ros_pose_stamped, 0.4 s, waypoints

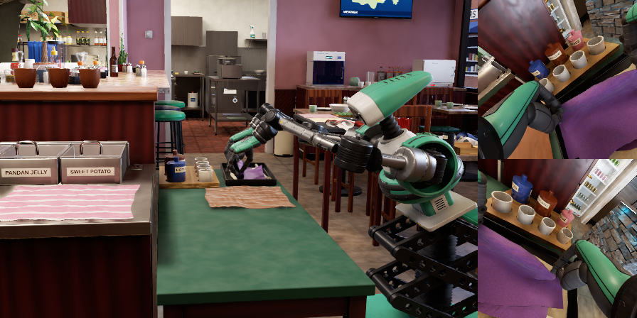R 691 -198 45, 9 8 -99, 99 -14 8, 0, tips 10 50 116, 20 38 120, 4 66 123, -12 50 121, -27 83 110. L 712 -13 46, 9 -9 -99, -99 13 -10, 0, tips 12 -38 121, 20 -46 124, 4 -53 123, -13 -53 122, -28 -85 110. Base. Camera 963 1824 432, -13 -97 -18, -99 13 2
right_pose: {position: {x: 0.6913, y: -0.1979, z: 0.0447}, orientation: {x: -0.753, y: -0.655, z: -0.062, w: 0.002}}
right_gripper: {position: 0.0000}
right_thumb: {thumb_x: 0.0105, thumb_y: 0.0496, thumb_z: 0.1165}
right_index: {index_x: 0.0197, index_y: 0.0383, index_z: 0.1197}
right_middle: {middle_x: 0.0045, middle_y: 0.0657, middle_z: 0.1232}
right_ring: {ring_x: -0.0123, ring_y: 0.0500, ring_z: 0.1210}
right_little: {little_x: -0.0274, little_y: 0.0827, little_z: 0.1097}
left_pose: {position: {x: 0.7123, y: -0.0131, z: 0.0462}, orientation: {x: -0.658, y: 0.750, z: -0.062, w: 0.004}}
left_gripper: {position: 0.0000}
left_thumb: {thumb_x: 0.0124, thumb_y: -0.0383, thumb_z: 0.1210}
left_index: {index_x: 0.0201, index_y: -0.0458, index_z: 0.1236}
left_middle: {middle_x: 0.0040, middle_y: -0.0526, middle_z: 0.1234}
left_ring: {ring_x: -0.0130, ring_y: -0.0533, ring_z: 0.1224}
left_little: {little_x: -0.0281, little_y: -0.0852, little_z: 0.1103}
base: {forward: 0.0000, left: 0.0000, turn_left: 0.000}

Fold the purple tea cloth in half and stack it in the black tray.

right_pose: {position: {x: 0.6912, y: -0.1980, z: 0.0448}, orientation: {x: -0.753, y: -0.655, z: -0.062, w: 0.002}}
right_gripper: {position: 0.0525}
right_thumb: {thumb_x: 0.0147, thumb_y: 0.0053, thumb_z: 0.1240}
right_index: {index_x: 0.0210, index_y: 0.0798, index_z: 0.1245}
right_middle: {middle_x: 0.0045, middle_y: 0.0733, middle_z: 0.1248}
right_ring: {ring_x: -0.0122, ring_y: 0.0742, ring_z: 0.1212}
right_little: {little_x: -0.0277, little_y: 0.0769, little_z: 0.1097}
left_pose: {position: {x: 0.7123, y: -0.0129, z: 0.0463}, orientation: {x: -0.658, y: 0.750, z: -0.062, w: 0.004}}
left_gripper: {position: 0.0400}
left_thumb: {thumb_x: 0.0155, thumb_y: -0.0192, thumb_z: 0.1242}
left_index: {index_x: 0.0211, index_y: -0.0748, index_z: 0.1256}
left_middle: {middle_x: 0.0040, middle_y: -0.0746, middle_z: 0.1254}
left_ring: {ring_x: -0.0125, ring_y: -0.0745, ring_z: 0.1213}
left_little: {little_x: -0.0270, little_y: -0.0764, little_z: 0.1089}
base: {forward: 0.0000, left: 0.0001, turn_left: 0.000}
